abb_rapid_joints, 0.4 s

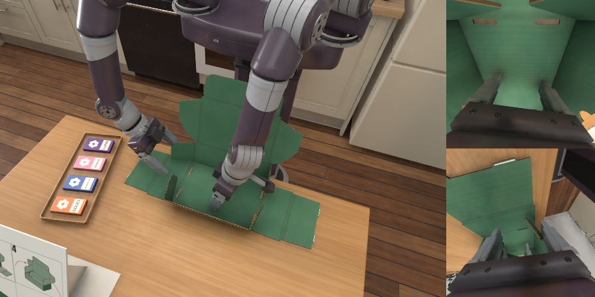R joints 15 47 54 71 56 37 -157, 368 -155 43, -8 54 -83, -100 0 10, 81. L joints -17 48 55 60 43 20 -124, 410 25 18, -4 -23 -97, 98 -18 0, 80. Torso joints 864. Base. Camera 813 163 741, -59 -21 -78, -35 94 1
T_ROB_R: MoveAbsJ [15.0,47.0,53.6,71.4,56.3,37.4,-157.3], vmax, fine, tool0;
T_ROB_R: g_MoveTo 80.7;
T_ROB_L: MoveAbsJ [-17.3,48.1,55.2,59.8,42.9,20.3,-124.2], vmax, fine, tool0;
T_ROB_L: g_MoveTo 80.0;
Set_torso [864.3];
Set_base [0.0,0.0,0.0];

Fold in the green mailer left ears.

T_ROB_R: MoveAbsJ [3.3,47.3,55.2,67.3,66.7,36.4,-155.7], vmax, fine, tool0;
T_ROB_R: g_MoveTo 80.1;
T_ROB_L: MoveAbsJ [-17.2,48.9,56.2,58.2,44.6,20.3,-125.8], vmax, fine, tool0;
T_ROB_L: g_MoveTo 79.8;
